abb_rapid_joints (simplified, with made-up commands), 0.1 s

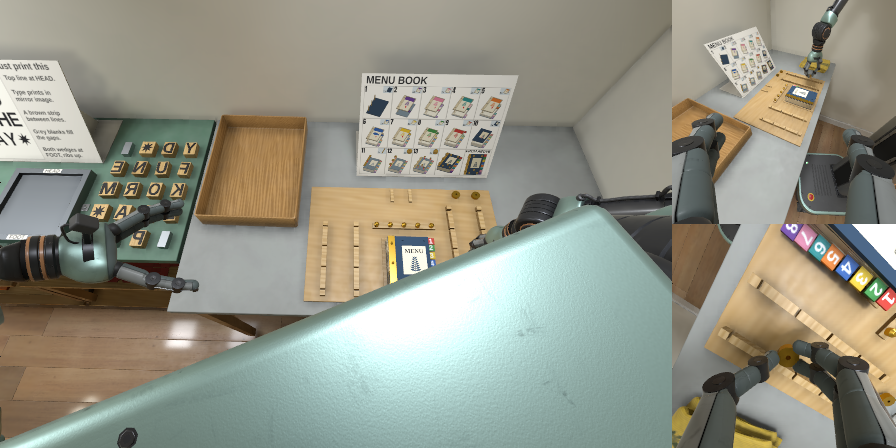R joints -60 81 110 53 -38 18, 209 -474 81, 0 0 -100, 96 27 0, 13, tips 0 -13 145, 12 17 146, -12 17 146. L joints -2 37 122 96 -85 30, 381 143 355, 0 -87 -50, -100 0 0, 126, tips 0 75 145, 12 -74 147, -12 -74 147. Torso joints 876. Base. Camera 111 -24 816, 41 -16 -90, -37 -93 0
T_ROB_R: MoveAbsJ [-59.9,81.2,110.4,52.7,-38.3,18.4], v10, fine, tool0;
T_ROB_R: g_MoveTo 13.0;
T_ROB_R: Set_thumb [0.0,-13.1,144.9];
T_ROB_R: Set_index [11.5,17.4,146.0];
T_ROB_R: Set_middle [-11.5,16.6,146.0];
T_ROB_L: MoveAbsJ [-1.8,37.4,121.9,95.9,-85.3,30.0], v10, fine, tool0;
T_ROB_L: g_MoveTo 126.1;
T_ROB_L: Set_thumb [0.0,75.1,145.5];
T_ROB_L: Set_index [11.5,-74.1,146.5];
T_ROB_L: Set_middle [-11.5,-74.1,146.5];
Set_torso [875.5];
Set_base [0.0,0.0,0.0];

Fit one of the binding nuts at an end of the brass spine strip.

T_ROB_R: MoveAbsJ [-52.5,70.9,116.3,47.2,-51.4,-9.8], v500, fine, tool0;
T_ROB_R: g_MoveTo 0.0;
T_ROB_R: Set_thumb [0.0,3.3,137.5];
T_ROB_R: Set_index [11.5,4.1,141.4];
T_ROB_R: Set_middle [-11.5,3.2,141.1];
T_ROB_L: MoveAbsJ [-1.8,37.5,121.9,96.0,-85.2,30.0], v10, fine, tool0;
T_ROB_L: Set_thumb [0.0,75.2,145.4];
Set_base [-0.2,-0.2,0.0];
